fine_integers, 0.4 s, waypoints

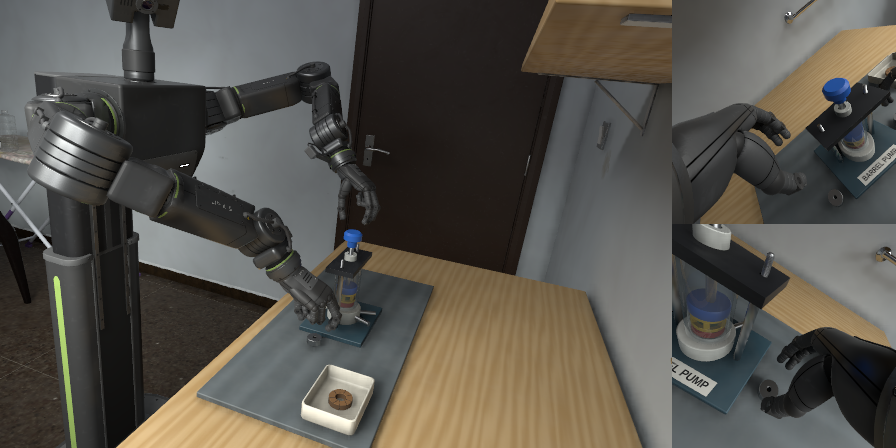R 550 -117 64, 0 24 -97, 100 0 0, 45, tips 13 11 105, 20 68 105, 5 68 105, -9 34 55, -18 34 49. L 540 102 205, 4 -17 -99, -98 17 -7, 44, tips 13 -11 104, 20 -68 105, 5 -68 105, -8 -34 56, -18 -33 50. Base. Camera 803 -817 503, -30 90 -32, 93 34 10
55022,-11673,6448,-20960,-20910,-2566,4462,1279,1052,10478,2044,6776,10539,499,6772,10522,-865,3420,5526,-1836,3354,4912,53966,10159,20461,19614,-23453,2382,4431,1296,-1095,10417,2006,-6793,10498,493,-6778,10515,-822,-3386,5568,-1776,-3263,5001,0,0,0

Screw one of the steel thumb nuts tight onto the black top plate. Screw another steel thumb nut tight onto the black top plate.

55096,-11703,5669,-20955,-20898,-2561,4481,1294,1054,10480,2043,6787,10539,496,6777,10519,-867,3418,5533,-1813,3356,4920,52812,10379,5827,20849,-21068,2515,4469,1303,-1103,10419,1999,-6750,10525,487,-6841,10504,-826,-3399,5510,-1804,-3322,4935,-18,-4,1
